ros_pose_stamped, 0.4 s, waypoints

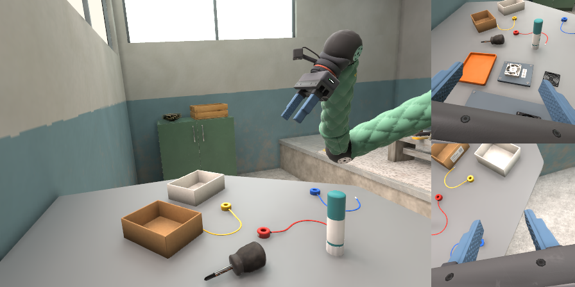R 703 -262 177, 65 6 -76, 10 -99 0, 60. L 740 284 133, 44 -80 -41, -89 -33 -32, 110. Camera 945 380 260, -6 -98 -21, -99 8 -7
right_pose: {position: {x: 0.7028, y: -0.2617, z: 0.1769}, orientation: {x: -0.937, y: -0.048, z: -0.346, w: 0.017}}
right_gripper: {position: 0.0604}
left_pose: {position: {x: 0.7402, y: 0.2838, z: 0.1329}, orientation: {x: 0.634, y: -0.550, z: 0.510, w: 0.187}}
left_gripper: {position: 0.1100}

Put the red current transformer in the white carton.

right_pose: {position: {x: 0.7699, y: -0.1295, z: 0.1462}, orientation: {x: -0.962, y: 0.040, z: -0.270, w: -0.010}}
left_pose: {position: {x: 0.7395, y: 0.2845, z: 0.1333}, orientation: {x: 0.634, y: -0.550, z: 0.511, w: 0.186}}
